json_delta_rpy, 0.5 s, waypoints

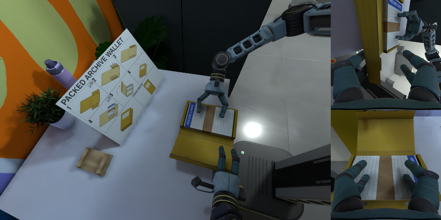R 429 -88 51, 0 89 -46, 100 0 0, 80, tips 19 -48 132, 19 48 131, -19 49 131, -19 -48 131. L 359 112 103, 0 -82 -57, 0 -57 82, 70, tips 19 43 131, 19 -44 131, -19 -44 131, -19 43 131. Base. Camera 455 238 644, 25 -43 -87, -95 -29 -13

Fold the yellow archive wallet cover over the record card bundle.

{"right": {"position": {"x": 0.2, "y": -0.5, "z": -7.0}, "rotation": {"roll": -0.3, "pitch": 0.2, "yaw": 0.0}, "index": {"index_x": 0.0, "index_y": 0.3, "index_z": -0.3}, "middle": {"middle_x": 0.0, "middle_y": -0.5, "middle_z": -0.7}, "ring": {"ring_x": 0.0, "ring_y": -0.3, "ring_z": 0.2}}, "left": {"position": {"x": 50.1, "y": -93.1, "z": 78.6}, "rotation": {"roll": -0.1, "pitch": -0.1, "yaw": 0.1}, "grip": 0.62, "thumb": {"thumb_x": 0.0, "thumb_y": 0.2, "thumb_z": 0.0}, "index": {"index_x": 0.0, "index_y": 1.0, "index_z": 0.0}, "middle": {"middle_x": 0.0, "middle_y": 1.7, "middle_z": 0.0}, "ring": {"ring_x": 0.0, "ring_y": -0.3, "ring_z": 0.0}}, "base": {"forward": 0.1, "left": 0.0, "turn_left": 0.0}}
